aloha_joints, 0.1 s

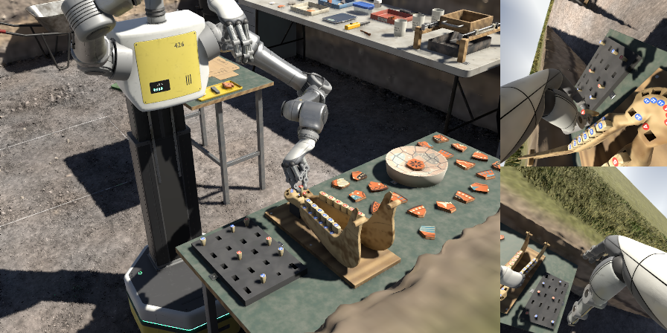R joints 117 38 -62 89 -96 101 -105, 529 56 604, 0 0 -100, 100 0 0, 104, tips 9 -10 133, 25 112 135, 7 113 135, -11 113 131. L joints 23 51 -30 121 61 -60 -43, 593 219 149, 43 2 -90, -9 100 -2, 0, tips 17 -39 134, 18 -62 135, 7 -48 68, -11 -47 60. Torso joints 811. Base. Camera 1727 -537 1055, -76 39 -52, 48 88 -5
[0.393, 0.889, -0.526, 2.113, 1.072, -1.040, -0.750, 0.00, 0.017, -0.039, 0.134, 0.018, -0.062, 0.135, 0.007, -0.048, 0.068, -0.011, -0.047, 0.060, 2.042, 0.671, -1.086, 1.553, -1.669, 1.759, -1.832, 1.00, 0.009, -0.010, 0.133, 0.025, 0.112, 0.135, 0.007, 0.113, 0.135, -0.011, 0.113, 0.131, 0.811, 0.000, 0.000, 0.000]

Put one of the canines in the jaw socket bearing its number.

[0.270, 0.987, -0.449, 2.182, 1.143, -0.998, -0.806, 0.00, 0.019, -0.054, 0.128, 0.020, -0.048, 0.129, 0.007, -0.048, 0.068, -0.011, -0.047, 0.060, 2.041, 0.672, -1.086, 1.554, -1.669, 1.758, -1.832, 1.00, 0.009, -0.010, 0.133, 0.025, 0.112, 0.135, 0.007, 0.113, 0.135, -0.011, 0.113, 0.131, 0.812, 0.000, 0.000, 0.000]
